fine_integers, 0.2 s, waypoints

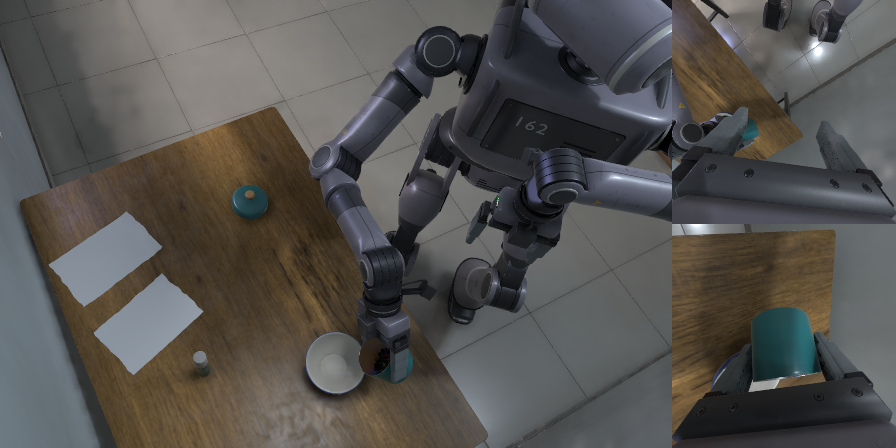R 582 -166 97, 45 31 -84, 54 65 53, 78. L 400 -54 319, 0 0 -100, 0 100 0, 94. Camera 920 -289 1146, -48 -4 -88, -30 95 12
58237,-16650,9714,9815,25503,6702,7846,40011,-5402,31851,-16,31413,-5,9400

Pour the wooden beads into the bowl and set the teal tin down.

58293,-17095,10157,10529,25560,8823,6871,40008,-5387,31849,-19,31413,-7,9400
